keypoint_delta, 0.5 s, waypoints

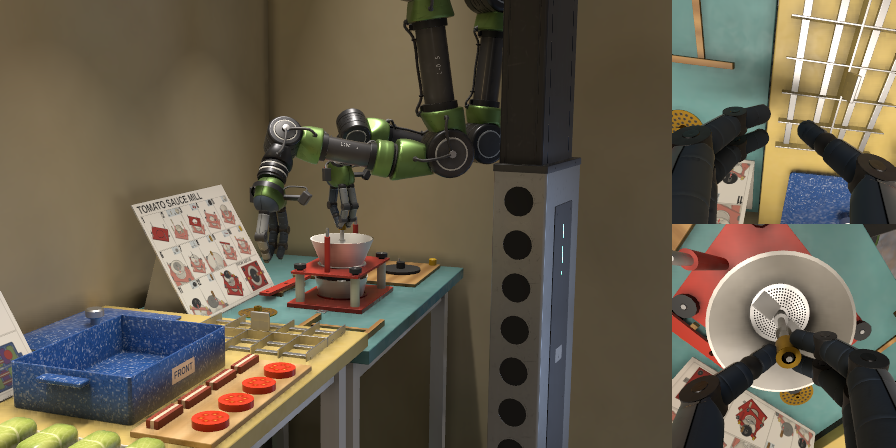R 13 341 2154, 3 100 -8, 49 -8 -87, 8, tips 0 -13 145, 12 13 146, -12 12 146. L -131 343 1765, 0 100 0, -32 0 -95, 23, tips 0 20 145, 12 -20 146, -12 -20 146. Base. Camera 536, 0 16 99, 100 0 0

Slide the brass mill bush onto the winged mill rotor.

R500524500505500492496501507t500501500i500499499m500499500 L500500500501500504498500496t500500500i500499500m500500500 B500500500
